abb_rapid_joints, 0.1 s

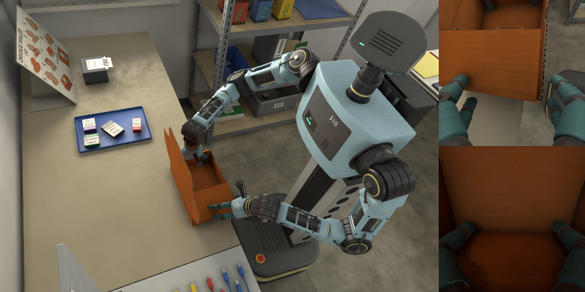R joints 36 35 -54 90 47 -90 33, 462 -197 764, -1 -4 -100, 99 15 -1, 103, tips 18 -57 129, 19 63 128, -19 53 131, -19 -53 131. L joints -9 13 -22 122 27 -77 39, 386 46 819, 31 -51 -80, -95 -25 -20, 110, tips 19 60 131, 19 -66 129, -19 -60 131, -19 60 131. Torso joints 707. Base. Camera 677 474 1794, -28 -56 -78, -95 29 13
T_ROB_R: MoveAbsJ [35.7,35.0,-53.9,89.8,47.0,-89.7,32.6], vmax, fine, tool0;
T_ROB_R: g_MoveTo 103.5;
T_ROB_R: Set_thumb [18.3,-56.9,129.5];
T_ROB_R: Set_index [18.6,62.8,128.5];
T_ROB_R: Set_middle [-18.6,52.9,131.3];
T_ROB_R: Set_ring [-18.6,-53.5,131.5];
T_ROB_L: MoveAbsJ [-9.4,12.8,-22.0,122.4,27.4,-77.3,38.9], vmax, fine, tool0;
T_ROB_L: g_MoveTo 110.2;
T_ROB_L: Set_thumb [19.0,59.9,131.3];
T_ROB_L: Set_index [18.6,-66.5,128.9];
T_ROB_L: Set_middle [-18.6,-60.0,131.2];
T_ROB_L: Set_ring [-18.6,60.3,131.4];
Set_torso [707.4];
Set_base [0.0,0.0,0.0];

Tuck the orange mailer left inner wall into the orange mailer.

T_ROB_R: MoveAbsJ [35.1,34.5,-55.1,89.1,45.2,-88.5,33.1], vmax, fine, tool0;
T_ROB_R: g_MoveTo 88.6;
T_ROB_R: Set_thumb [19.0,-53.8,130.8];
T_ROB_R: Set_index [18.6,54.7,131.0];
T_ROB_R: Set_middle [-18.6,53.2,131.3];
T_ROB_R: Set_ring [-18.6,-53.0,131.4];
T_ROB_L: MoveAbsJ [-0.5,9.7,-29.3,118.8,17.8,-91.7,45.3], vmax, fine, tool0;
T_ROB_L: g_MoveTo 88.2;
T_ROB_L: Set_index [18.6,-44.0,134.9];
T_ROB_L: Set_middle [-18.6,-60.0,130.7];
T_ROB_L: Set_ring [-18.6,60.6,131.3];
Set_torso [706.1];
Set_base [-0.1,0.0,0.0];
